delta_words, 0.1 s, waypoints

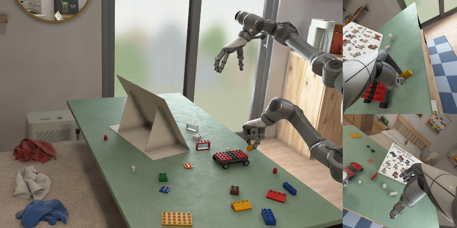R 299 415 1777, 0 100 0, -93 0 -37, 104, tips 9 -10 133, 25 112 135, 7 113 135, -11 113 131. L 393 699 1570, 0 100 0, 76 0 -65, 2, tips 16 -37 134, 17 -62 135, 7 -49 68, -11 -47 60. Base. Camera 749, 2 34 94, 100 -6 0

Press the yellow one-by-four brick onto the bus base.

R right 0 tipaway 0 L up 10 near 1 tipaway 0 close 1t504468485i507532484m500501500r500501500 B500500500
